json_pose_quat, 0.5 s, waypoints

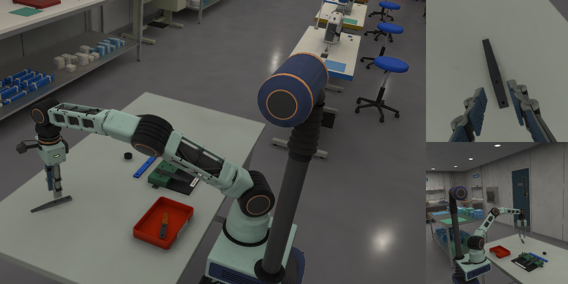R 654 122 927, -1 0 -100, 85 -52 0, 36. Base. Camera -122 1035 1828, 24 -83 -51, -93 -34 12
{"arm": {"position": [0.654, 0.122, 0.927], "rotation": [0.000, 0.872, 0.489, -0.004], "gripper": 0.036}, "base": [0.000, 0.000, 0.000]}

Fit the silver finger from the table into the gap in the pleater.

{"arm": {"position": [0.654, 0.123, 0.883]}}
